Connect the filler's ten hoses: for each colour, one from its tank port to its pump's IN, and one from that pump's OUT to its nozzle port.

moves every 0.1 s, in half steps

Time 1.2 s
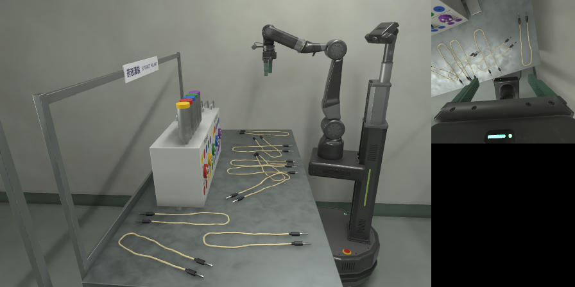C521 R572563693500600500536500593110e656530662

R500500500500500500460
R498506498500500502460
R493516493501500504460
R483532481504500511500
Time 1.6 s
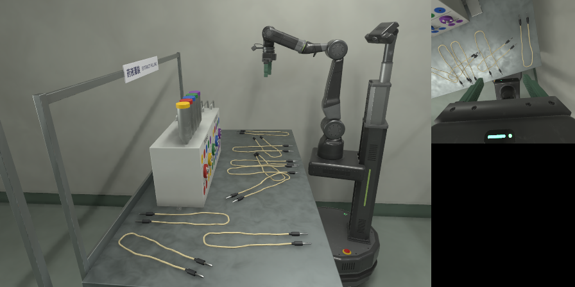C521 R571566692497600501536500593078e657530662

R472552470508500517460
R465570460509500524460
R458584453510500528500
R457588447512500528500
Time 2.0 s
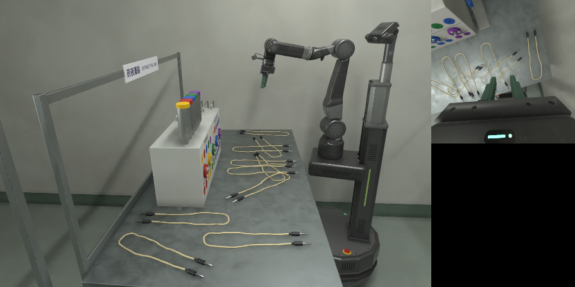C521 R564580684482598507536500593030e664530661

R458590445512500530500
R461584448510500528500
R469572451508498526500
R477554462507498519500
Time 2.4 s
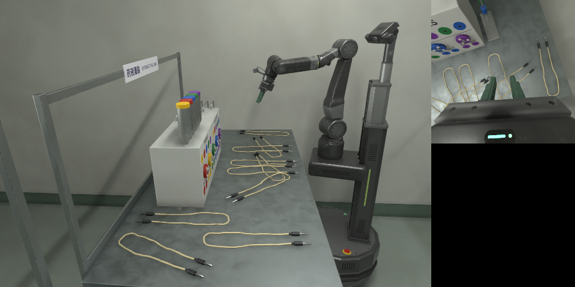C521 R555600671462591515536500593030e668530662

R485536476504500513500
R492520487
R499506496500500502500
hold
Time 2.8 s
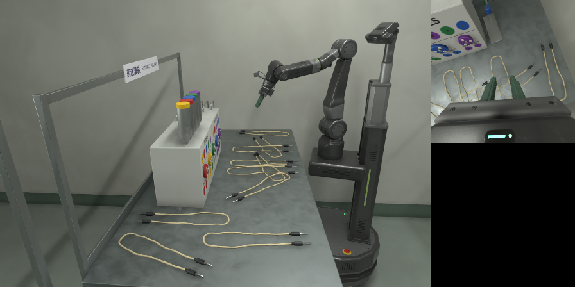C521 R553603668458589516536500593030e667530662

hold
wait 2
B500501500
R500500500 B498506502
B496515505
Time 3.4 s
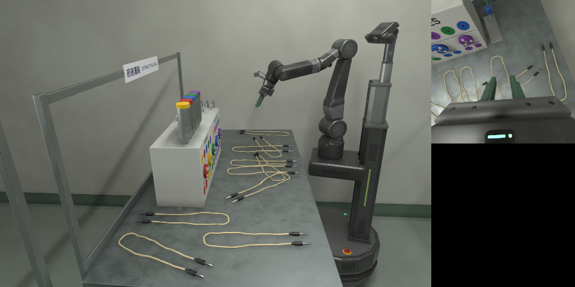C521 R553603668458589516536500593030e667530661

B493525509
B490534512
B487542514
B485549517
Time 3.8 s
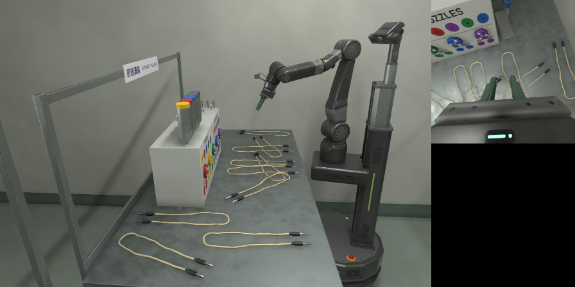C521 R552603652457589515533500594030e666530646

B484555519
B482559521
B481562522
B481563522
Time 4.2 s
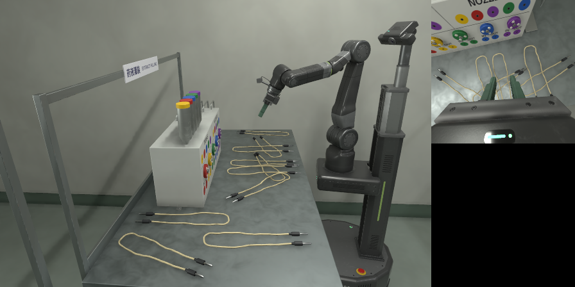C521 R551603618457589512527500596030e665530618

B481562521
B481561521
B482558520
B484553519
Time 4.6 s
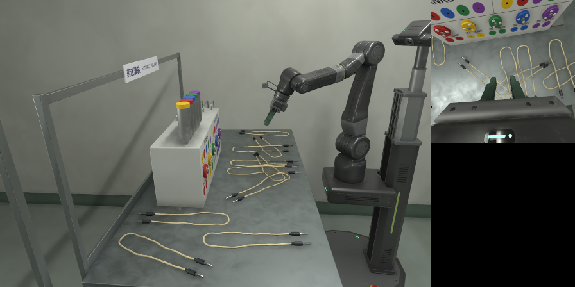C521 R553603576456589509520500598030e666530589

B486547517
B489539514
B491531511
B493522508
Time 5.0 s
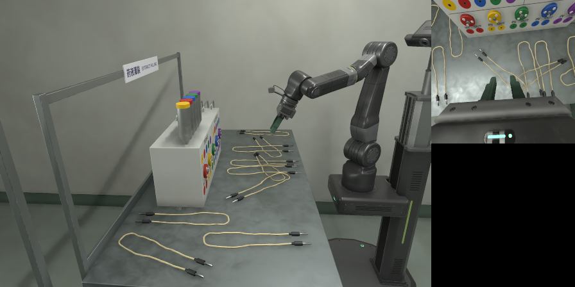C521 R555603552455589507516500599030e668530570

B496513504
hold
hold
hold
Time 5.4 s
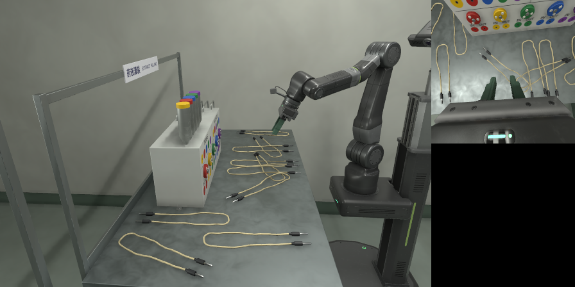C521 R555603548455589507515500599030e668530567

hold
hold
hold
hold
E495500
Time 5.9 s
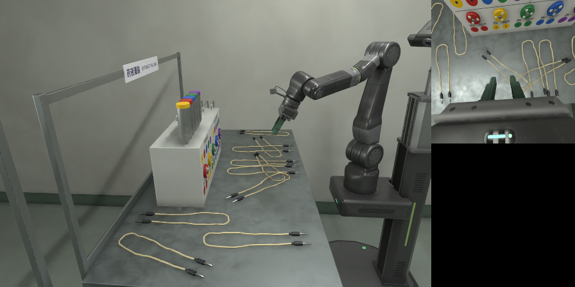C521 R555603548455589507515500599030e668530567

E474500
E443499
E415499
E403498
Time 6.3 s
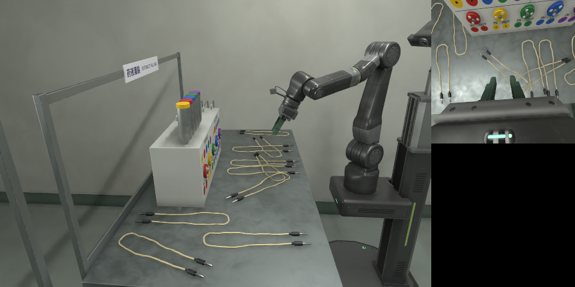C521 R555603548455589507515500599030e668530567

E412499
E440499
hold
hold
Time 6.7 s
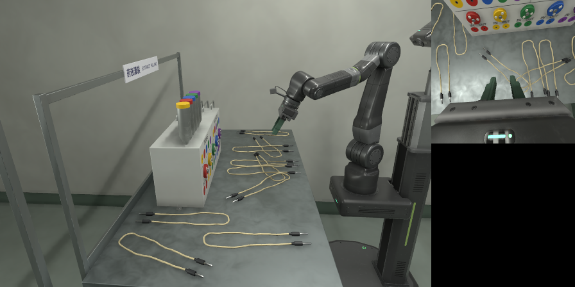C521 R555603548455589507515500599030e668530567

hold
hold
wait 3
R500508500e500508500
R500522500e500522500
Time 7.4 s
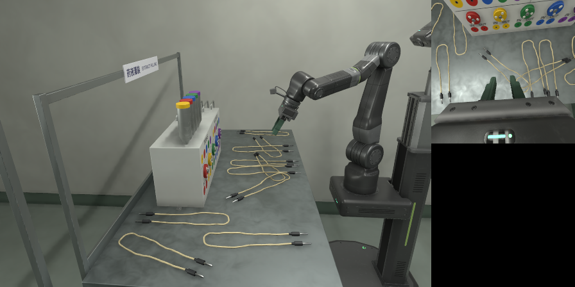C521 R555604548455589507515500599030e668530567

R500532500e500534500
R500532502e500534500
R500522502e502524500
hold
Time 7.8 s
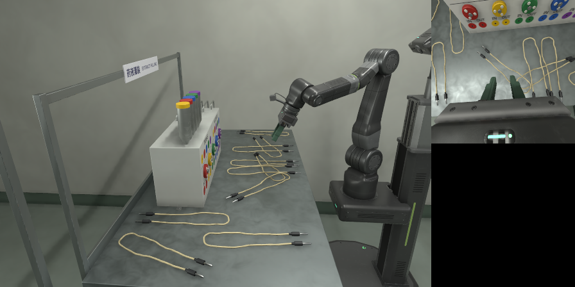C521 R555611548455589507515500599030e668537567

hold
hold
hold
R491506497500496498500
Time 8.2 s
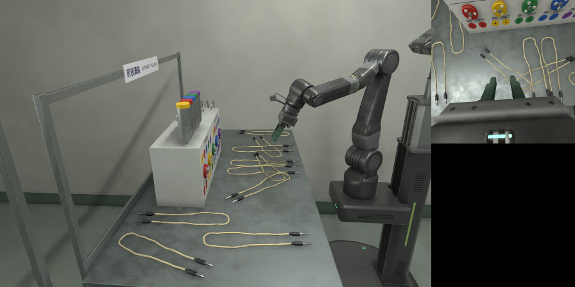C521 R555611548455589507515500599030e668537567

R481514493499492496500
R464526487499484494500
R449538484499476492500
R434548478500470490500
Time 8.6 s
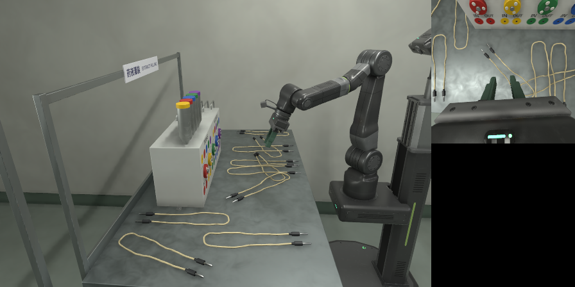C521 R546618545460592500500500600030e658537563

R425554475502466488500
R421558476502466488500
R423556475500466488500
R425554475502466488500
